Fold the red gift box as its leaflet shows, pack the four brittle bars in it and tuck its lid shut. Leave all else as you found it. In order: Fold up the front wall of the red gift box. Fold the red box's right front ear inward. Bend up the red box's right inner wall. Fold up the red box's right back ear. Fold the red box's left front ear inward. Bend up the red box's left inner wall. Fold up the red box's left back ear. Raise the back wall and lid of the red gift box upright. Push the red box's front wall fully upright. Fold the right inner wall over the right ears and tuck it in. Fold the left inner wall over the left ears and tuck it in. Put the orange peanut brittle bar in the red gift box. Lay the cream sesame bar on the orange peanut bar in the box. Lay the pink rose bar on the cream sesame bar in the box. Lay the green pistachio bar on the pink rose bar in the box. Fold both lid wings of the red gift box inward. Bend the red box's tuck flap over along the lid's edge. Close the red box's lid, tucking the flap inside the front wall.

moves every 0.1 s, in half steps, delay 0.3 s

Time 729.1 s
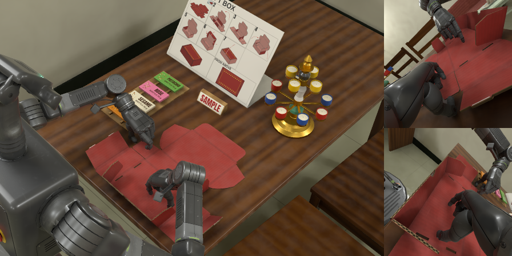C546 R495861524501600499429501570047t515504624i515589625m506543574r490540566l478539560e512821434 L478864581518597482432526568029t516484607i516422608m506457575r490460566l479461559e393817566

L507500492
L504498493
L504496493t500498499
L504490495
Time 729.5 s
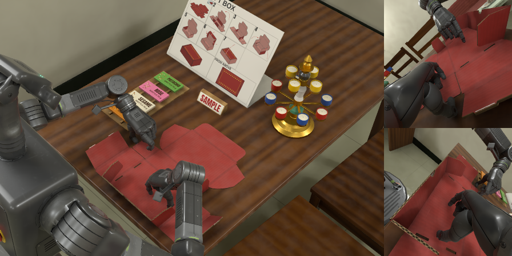C546 R494861525501600499429502570046t515504624i515588625m506543574r490540566l478539560e512821434 L479863580518597482431525568031t516486607i516422608m506457575r490460566l479461559e393817566

Ri500503500 L506486494t501497499
L507482492
L508480490t501497499
Ri499503501 L510476489t501496498
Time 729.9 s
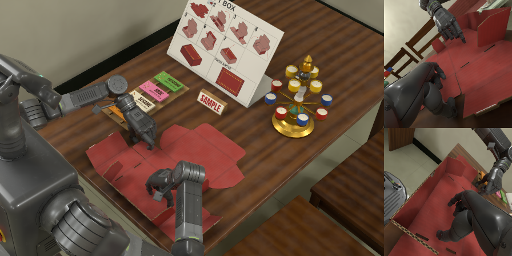C546 R494861525501600499429501570046t515504624i515588625m506543574r490540566l478539560e512821434 L479863580518597482431526568031t515486607i516422608m506457575r490460566l479461559e393817566

L513472485
L516468482
Ri500505500 L520466477t500496498
L527466471
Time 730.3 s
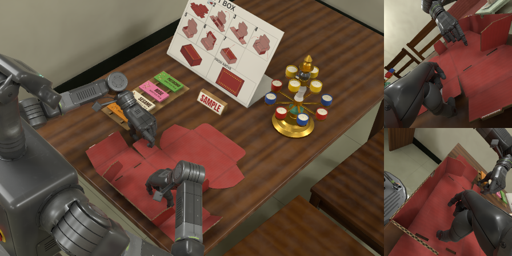C546 R494861525501600499429501570046t515504624i515588626m506543574r490540566l478539560e512821434 L479859580518597482431525568031t516485607i516422608m506457575r490460566l479461559e393817566

Ri500505499 L531470464
Ri500505499 L537478459
Ri500505499 L542486457
L545500454
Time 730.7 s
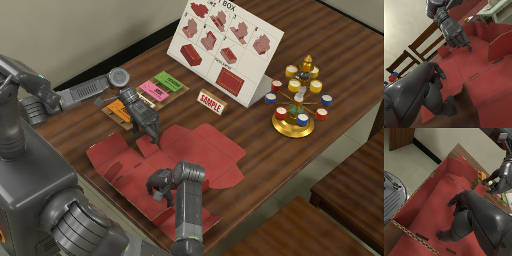C546 R494860524501600499429502570046t515504624i515588626m506543574r490540566l478539560e512821434 L482851577518597482431525568028t516482606i516422608m506457575r490460566l479461559e393816567

L542512455t501503501
L539526458t501504502
L535536463t501507502
Ri500502500 L531538470t501505501
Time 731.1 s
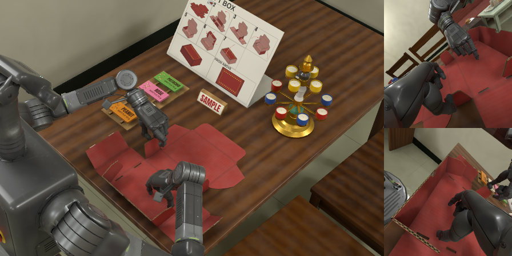C546 R495861524501600499429502571047t515504624i515590625m506543574r490540566l478539560e512821434 L490847569519597482432526568024t516478605i516422608m506457575r490460566l479461559e398816566

L527534475t500503501
L519536481t500502500
Ri500502501 L516536484
L509532491t499501500
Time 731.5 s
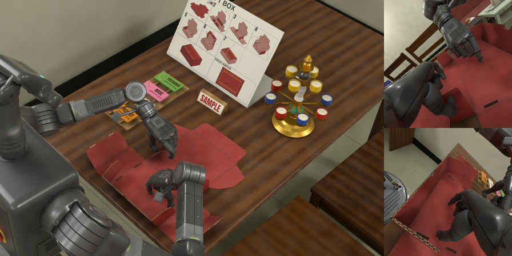C546 R495861524501600499429501570047t515504624i515590625m506543574r490540566l478539560e512821434 L497854562518597482432526568030t517484607i516422608m506457575r490460566l479461559e403818562

L506526496t499500500
L503514499
L499502502
Ri500502500 L496480505e492494512
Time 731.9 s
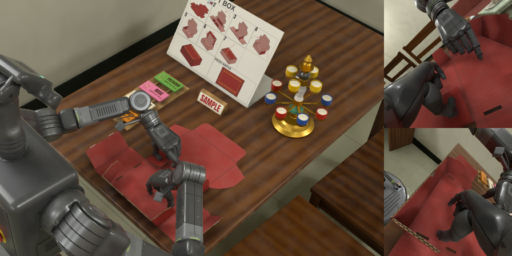C546 R495861524501600499429501570047t515504624i515589626m506543574r490540566l478539560e512821434 L500860559518597481432526568031t516486607i516422608m506457575r490460566l479461559e406820559

L490460511t500499500
L479446525t500499499
L468450534
Ri499502499 L458464543
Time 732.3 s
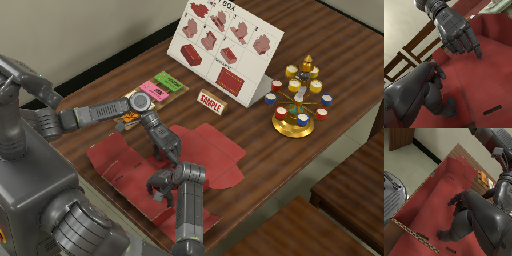C546 R495861524501600499429501570047t515504624i515589626m506543574r490540566l478539560e512821434 L499858560518597482432526568031t516485607i516422608m506457575r490460566l479461559e405819560

L455476546
L459484541
L468486534
L480492521
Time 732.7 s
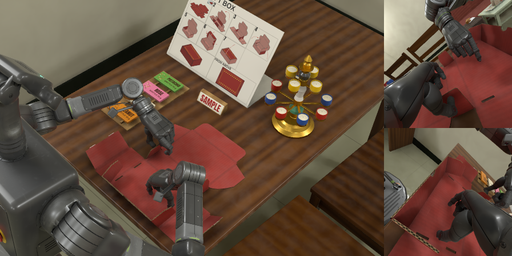C546 R495861524501600499429501570047t515504624i515589625m506543574r490540566l478539560e512821434 L491850567518597482432526568030t516484607i516422608m506457575r490460566l479461559e399817565

Ri500502501
hold
hold
hold
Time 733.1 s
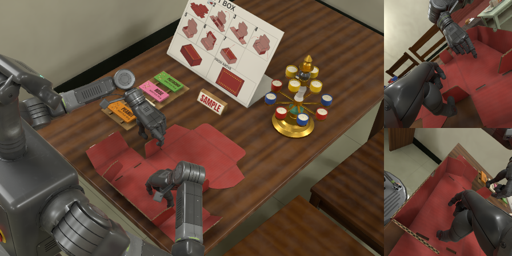C546 R494861524501600499429501570047t515504624i515589625m506543574r490540566l478539560e512821434 L487848572519597482432526568030t516484607i516422608m506457575r490460566l479461559e396816567

Lt500501501i499499502
Ri500502500 Lt502504508i499493510
Lt503513515i499483516
Lt499522515i500479513
Lt498522508i501485506
hold
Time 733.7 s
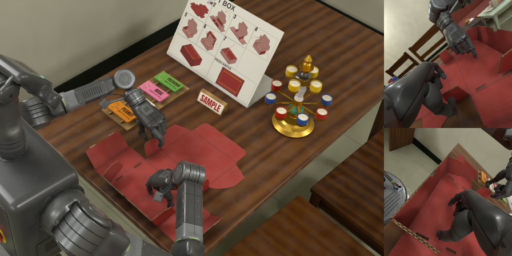C546 R495861524501600499429501570047t515504624i515589625m506543574r490540566l478539560e512821434 L487848572518597482432526568035t517487612i515417615m506457575r490460566l479461559e396816567

Li500496499
Lt499503499
Li500497499
hold
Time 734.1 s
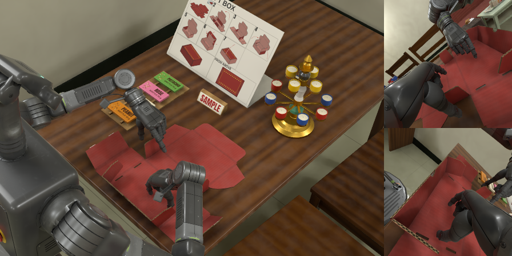C546 R495861524501600499429501570047t515504624i515589625m506543574r490540566l478539560e512821434 L487848572518597482432526568068t516510624i515398625m506457575r490460566l479461559e396816567

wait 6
Ri499501501
R501510498493502496500t500496500i499506500 L501494503509498499500t500489502i500511502
R497490501493508496500t500490500i500513499 L500480506526496498500t500484502i500517502
R492478510495526496500t500486499i500520496 L501470511541494497500t500484501i500516501
R487476521499552497500t500488499 L501468509548492495500t500488500i500512500
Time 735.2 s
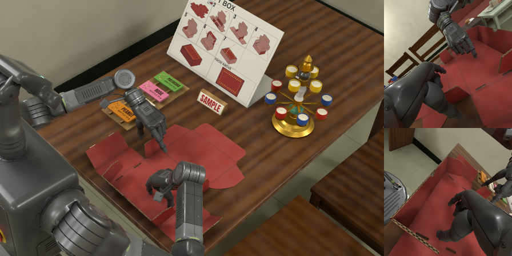C546 R495861524501600499429501570047t515504624i515589625m506543574r490540566l478539560e512821434 L487848572518597482432526568072t515512623i515394623m506457575r490460566l479461559e396816567

R484486524503572499500t500493499i501505499 L500480506546492496500t500489500i500512500
R481494525506582500500 L501502503535494497500t500487500i500512500
R481496525506584502500i500498501 L502524501522496499500t500488500i500512500
R483498526504584501500i500498501e429546510 L503542497t500490500i500505500
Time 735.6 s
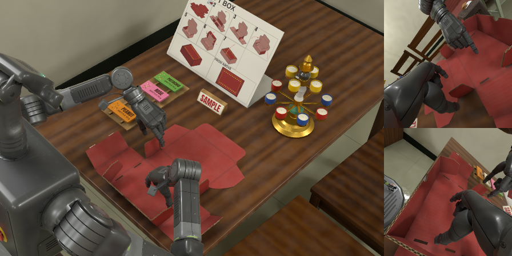C546 R494858526502600497442504581069t515491623i515607623m506543574r490540566l478539560e511822434 L488844575520598505429511570045t515495624i515413625m506457575r490460566l479461559e392815569

R484500522502584501500e419546522 L503540497t500498500i500504500
R483500520501584498500 L501524498t500498500
R484500516501584498500e430530538 Lt500497499i500506499m500500499r500500499
R487500515501584498500e443518544 Lt500499500i499501500r499500500
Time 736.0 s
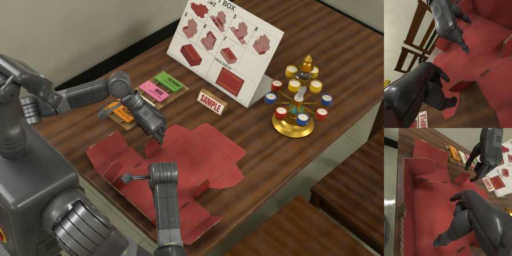C546 R490857531499600499493501600072t515488623i515606623m506543574r490540566l478539560e501830433 L488847576521595522427500569024t515481625i515426625m506457575r490460566l479461559e389816568

R490506511501574498500e446512543 Lt500495499i500504499r500500499
R491516509500556500500e448510535 Lt500501500i500498500m500500501r500500501
R492526506500536500500
R497532503 Lt500502501
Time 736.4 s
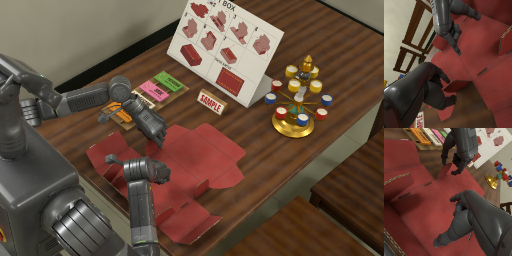C546 R487858536499600501554500584071t515488623i515605624m506543574r490540566l478539560e484837442 L488851575521595522427500569020t515478624i515430625m506457574r490460566l479461559e389817567

R498528499
R501518498498500499500
R499518496 Lr500500499
hold
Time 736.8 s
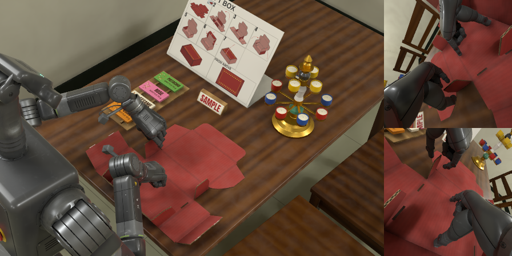C546 R486862537500600501571500570072t515488623i515606624m506543574r490540566l478539560e479838444 L488851576521595522427500569021t515478624i515429625m506457575r490460567l479461559e389817567

Rt502502501
Lt500496499
Rt503503501 Lt500493499i499503500
Ri501501500
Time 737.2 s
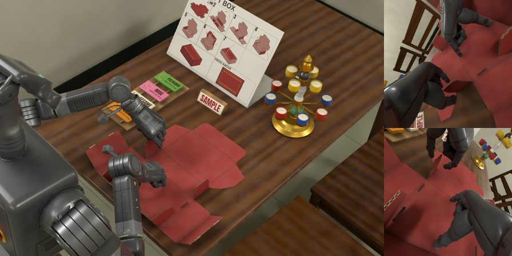C546 R486862538500600501571500570073t513486622i515605624m506543574r490540566l478539560e479838445 L488850575521595522427500569021t515478625i515428625m506457575r490460566l479461559e389817567

Lt500496500i500504500
Rt504503501 Lt500497500i500504500
Ri502500500 Lt500497500i500504500
Lt500497500i500504500
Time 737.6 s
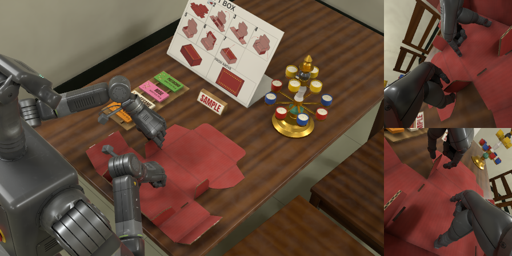C546 R485862537500600501571500570073t514487622i515606624m506543574r490540566l478539560e479838445 L488850575521595522427500569014t515472624i515430625m506457575r490460566l479461559e389817567

Rt504504501 Lt500497500i500504500
Rt504504501 Lt500497500i500504500
Rt504505501 Lt500497500i500504500
Rt504505501 Lt500497500i501504500
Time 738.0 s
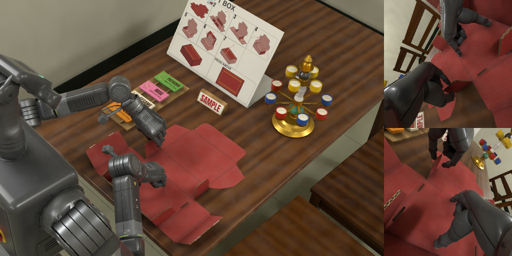C546 R486862537500600501571499570073t514486622i515605624m506543574r490540566l478539560e479838445 L488850575521595522427500569008t515469624i515435625m506457575r490460566l479461559e389817567

Rt504505501i501502500 Lt500497500i501504500
Lt500497500i501504500
Rt504504501 Lt500496500i500504500
Lt500496500i500504500
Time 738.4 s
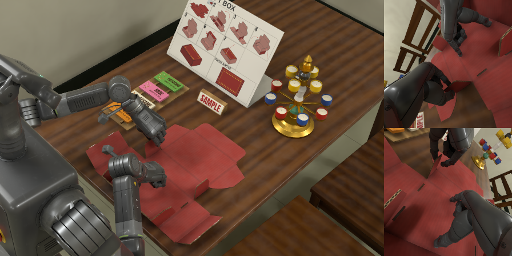C546 R485862537500600501571500570072t515487622i515605624m506543574r490540566l478539560e479838445 L488850575521595522427500569002t515465624i516440625m506457575r490460566l479461559e389817567

Ri501499501 Lt500496500i500504500
Lt500496500i501505500
Ri501498501 Lt500501500i500503500
Lt501489496i502511495m500500498r500500499
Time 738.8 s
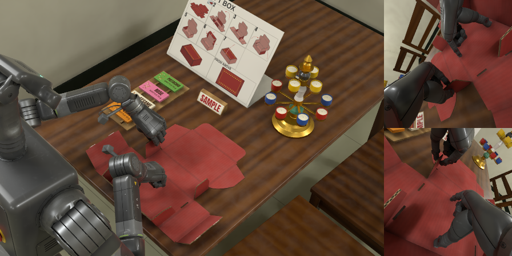C546 R485862537499600500571500570072t515488622i515607623m506543574r490540566l478539560e479838445 L488850575521595522427500569000t515461624i516444625m506457575r490460566l479461559e389817567

Lt503476489i504523488m500500497r500500497l500500497
Lt505466481i507530481m500500497
Ri500498501 Lt504467482i506530482m500500497r500500497
Lt504468483m500500497r500500497l501499498
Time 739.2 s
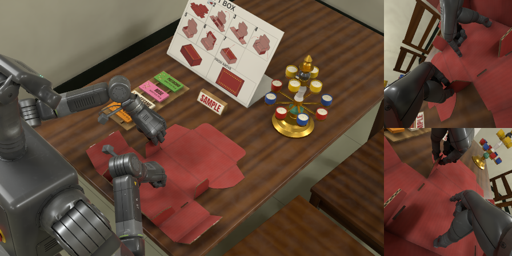C546 R485862537499600500571500570072t516488622i516607623m506543574r490540566l478539560e479838445 L488850575521595522427500569000t515460624i517447625m506457573r490460565l479461558e389817567

Ri500497501 Lm500500497l501499498
Lm500500497r500500497l501499498
Lm500500497r500500497l500500498
Rt502504501
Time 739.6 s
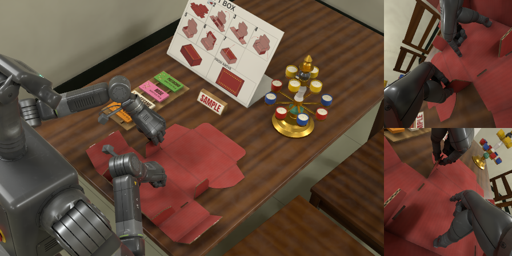C546 R485862538499600500571500570072t516488622i516607623m506543574r490540566l478539560e479838445 L488850575521595522427501569000t515459624i517447625m506457569r490460561l479460555e389817567

Lm500500497r500499498l500500498
Ri500496501
hold
Lm500499498r500499499l500499499
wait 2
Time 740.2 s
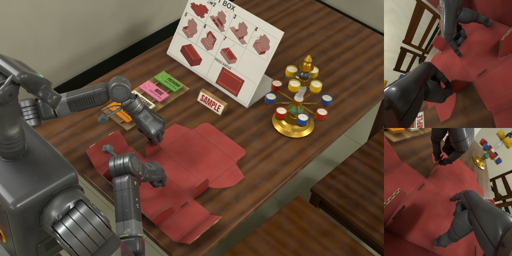C546 R485862538499600500571500570072t516488622i516607623m506543574r490540566l478539560e479838445 L488850575521595522427501569000t515459624i517448625m506456565r490460558l479459552e389817567

Rt501504501i499495502 Lt505468483r499499499
hold
hold
Ri500495501 L499498497
Rt501504500 L496496494
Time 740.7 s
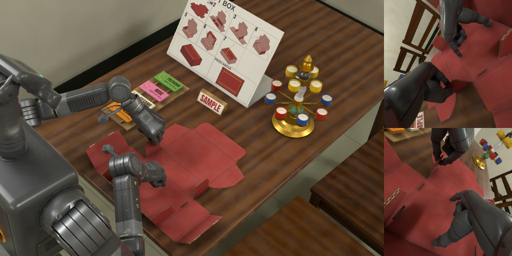C546 R485862538499600500571500570072t516488622i515606623m506543574r490540566l478539560e479838445 L488850575521595522427501569000t515459624i517447625m506455563r490458556l478458551e389817567

L491490489
Rt501505501 L487486483503500499500
Ri500493502 L480486479506500496500
Ri500491503 L477486473512500489500
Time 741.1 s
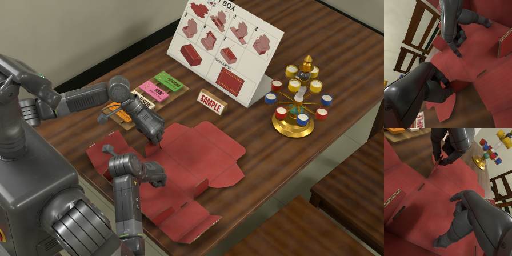C546 R485862538499600501571500570073t515487622i515606623m506543574r490540566l478539560e479838445 L487850575522595522427500569000t515459624i517447625m506455563r490458556l478458551e389817567

Rt501506502i500490503 L472488470516500484500
Ri500489503 L471490465518500483500
Ri500489503 L470494465519500481500
Ri500491502 L468498462521500480500
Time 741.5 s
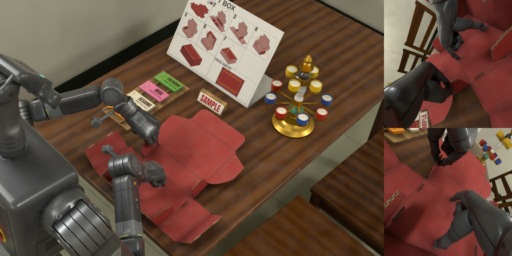C546 R485862538500600501571499570073t514486622i515605624m506543574r490540566l478539560e479838445 L484848572526592528427500568000t515459624i517447625m506455563r490458556l478458551e383818567

Rt503506501 L467504460521500480500
L467512460521502482500
L470518463518502483500
Rt503505501i499492501 L473524468518502483500
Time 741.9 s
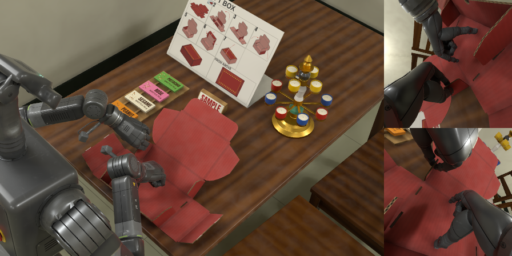C546 R485861538501600502571498571070t514487622i516600625m506543574r490540566l478539560e479838444 L478847567538583541427500568000t515459623i517447625m506455563r490458556l478458551e371821563

Rt503505501i499491502 L476528471518500485500
Rt504505501 L480530477515500488500
L485530482509500492500t508469483r500499499
Rt504504501 L491526489505500497500
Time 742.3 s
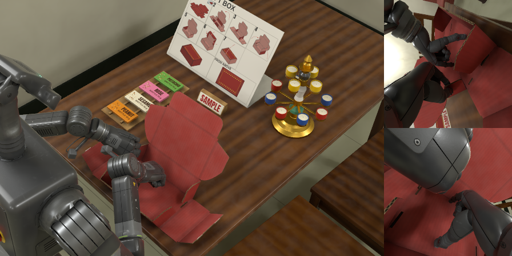C546 R485861538500600502571498571069t514488622i516600625m506543574r490540566l478539560e479838445 L473849560550569553427501568000t514458623i517447625m506455563r490458556l478458551e357824554

L496522492
hold
hold
hold
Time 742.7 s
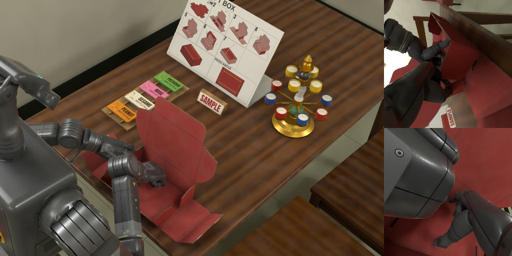C546 R485861538500600502571499571068t515489622i516600625m506543574r490540566l478539560e479838445 L471851558553563556427501568000t514458623i517447625m506455563r490457556l478458551e353826550

Ri498491501
hold
Ri498492501
Ri499491502
hold
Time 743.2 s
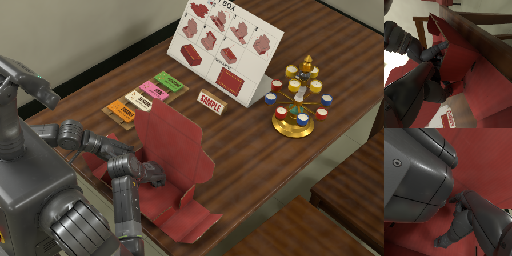C546 R485861538500600502571499571068t515488622i516600625m506543574r490540566l478539560e479838445 L470852557553563556427501568000t515458623i516447625m506455563r490457556l478458551e352826549

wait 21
Lt509470483
hold
L499514497499498502500
L494516494502494501500
L491518491503492499500
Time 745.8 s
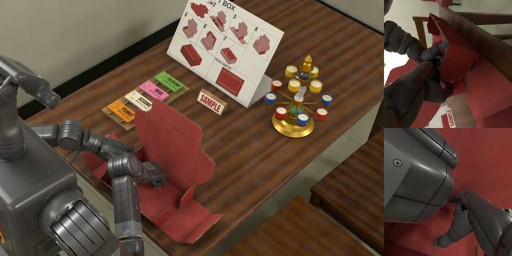C546 R485861538500600502571499571068t515488622i515600625m506543574r490540566l478539560e479838445 L470852557553563556427501568000t515458623i516447625m506455563r490457556l478458551e352826549

L491514491503490499500
L494510494
hold
hold
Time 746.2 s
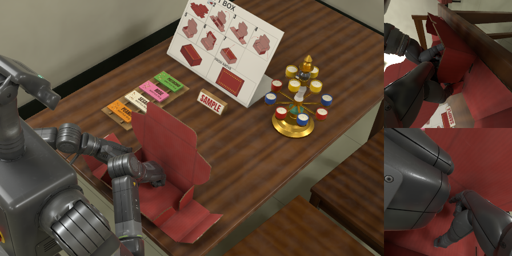C546 R485861538500600502571498571068t515488622i515600625m506543574r490540566l478539560e479838445 L469853556552562559425501566000t516458623i517447625m506455563r490457556l478458551e351828546

hold
hold
hold
hold
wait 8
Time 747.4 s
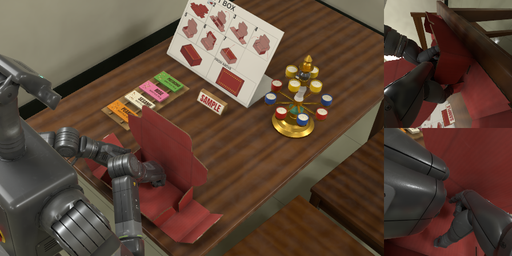C546 R485861538500600502571498571068t515489622i515600625m506543574r490540566l478539560e479838445 L469854556551561561423500564000t516458623i517447625m506455563r490457556l478458551e350829543

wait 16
R513480481501498496500 L501506498
R519438468508496490500 L503508499
R522400465516494484500t501501500i500497500
R516396465516494484500t498497501i500510498e532492481
R494422456512494489500t497496500i501513497e521496475
R472454444506496494500
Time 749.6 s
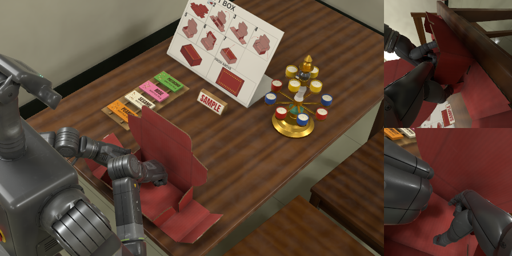C546 R488851533506600507569491572060t518492623i515592627m506543574r490540566l478539560e482838441 L469854556551561561423501564000t516458623i517447625m506455563r490457556l478458551e350829542

R454486436i501504499
R452506442i500504499 Lt508470484i507531482
R471530465
R494544492
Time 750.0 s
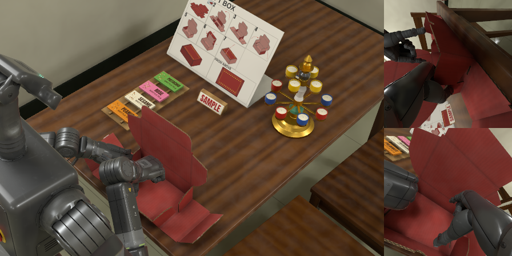C546 R485840525511598513566482573069t516488623i515601625m506543574r490540566l478539560e484838437 L469854556551561561423501564000t516458623i517447625m506455563r490457556l478458551e350829542

R516536516
R525516527 L502508501499500502500
R529502533e520494523 L500508500503500499500
R528500530 L500510500508500494500
